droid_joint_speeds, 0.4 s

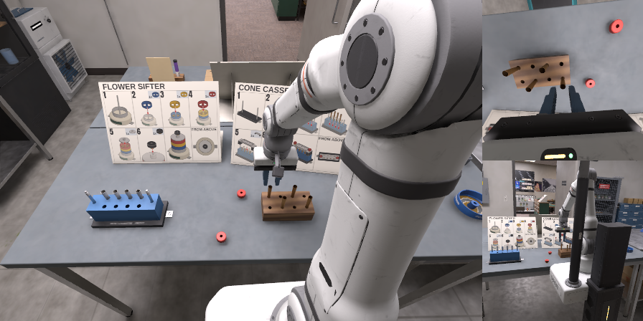R joints -5 8 131 0 40 7, 424 30 133, 0 0 -100, 5 100 0, 23. Torso joints 553. Base. Camera 3 145 684, 68 -4 -73, -6 -100 0

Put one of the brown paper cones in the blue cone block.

[0.00, 0.14, 0.06, 0.00, -0.20, 0.00, 0.79, 0.000, 0.000, 0.000, 0.000]
